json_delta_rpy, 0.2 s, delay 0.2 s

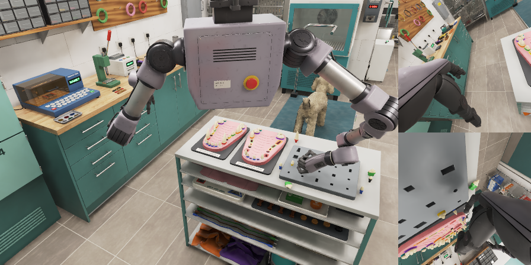R 185 -364 101, 91 36 -19, -40 69 -60, 28, tips 16 17 109, 24 76 110, 5 43 74, -11 40 66, -27 38 60. L 445 380 298, 0 0 -100, -100 0 0, 96, tips 15 12 123, 26 -105 124, 5 -106 125, -16 -106 122, -40 -102 103. Base. Camera -872 98 922, 85 2 -52, -1 -100 -5

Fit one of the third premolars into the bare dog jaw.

{"right": {"position": {"x": -17.3, "y": 16.8, "z": -0.1}, "rotation": {"roll": 7.8, "pitch": 8.0, "yaw": -7.6}}}
